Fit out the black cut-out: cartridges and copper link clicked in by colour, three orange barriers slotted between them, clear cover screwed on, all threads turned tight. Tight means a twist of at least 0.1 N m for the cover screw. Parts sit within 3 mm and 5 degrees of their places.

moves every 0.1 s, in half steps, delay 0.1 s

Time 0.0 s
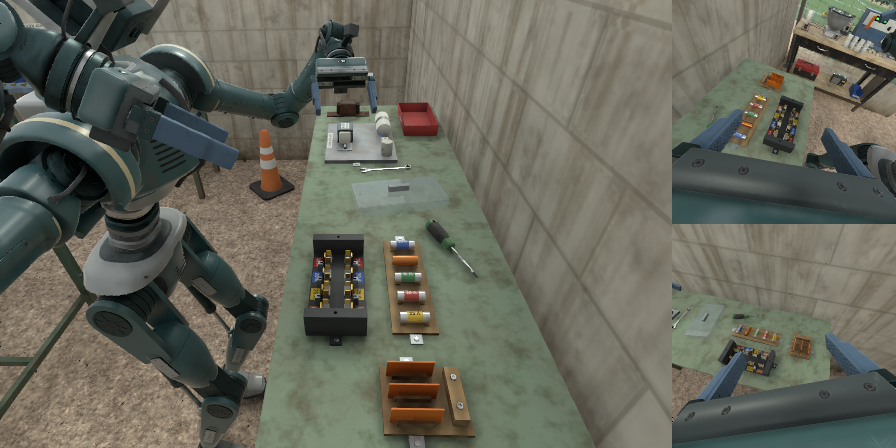C538 R470551341581556516533477409110e404574284 L505579441509550414401497488110e459608520

hold
B503503500
B510508501
B517513501
B517512501
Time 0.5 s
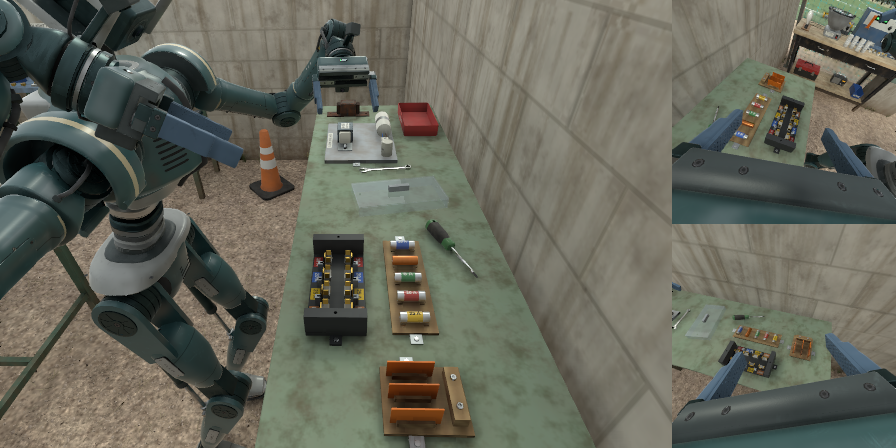C538 R472551342581556516534477409110e406574285 L506579443509550414401497488110e460608521

B509507501
hold
hold
hold
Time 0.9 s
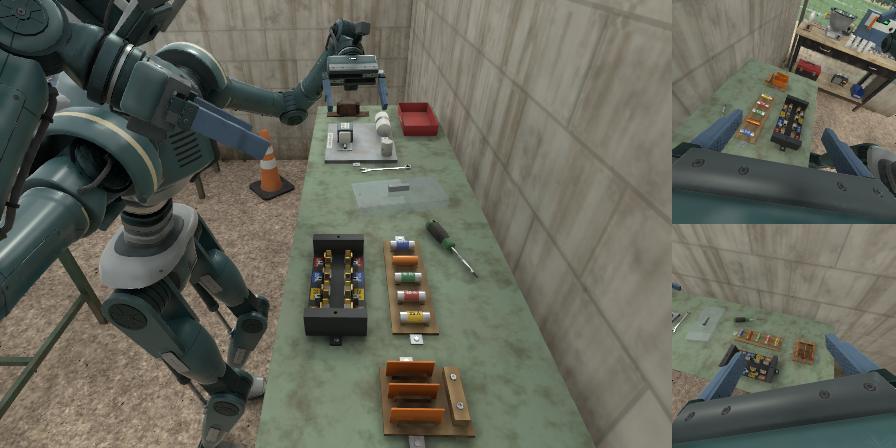C538 R477551345581556516534477409110e411574288 L510579446509550414401497488110e465608525

hold
hold
hold
hold
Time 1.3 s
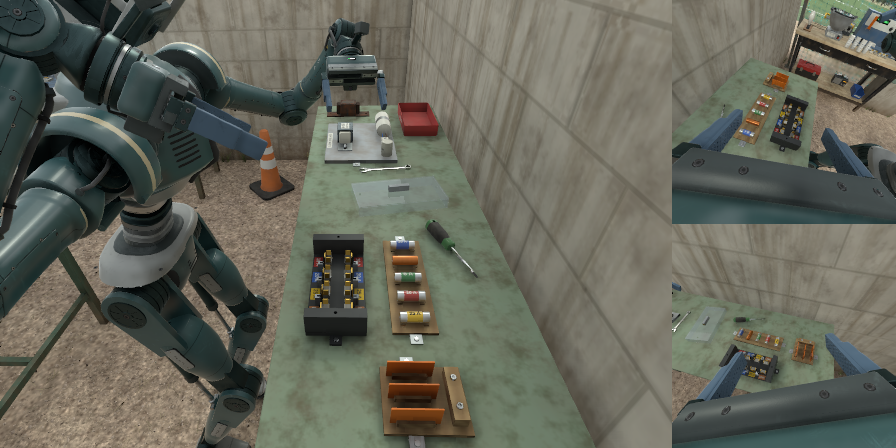C538 R477551345581556516534477409110e411574288 L510579446509550414401497488110e464608524

R502500501
R504502500504500501500
R510506497506502502500
R517508496509504504500
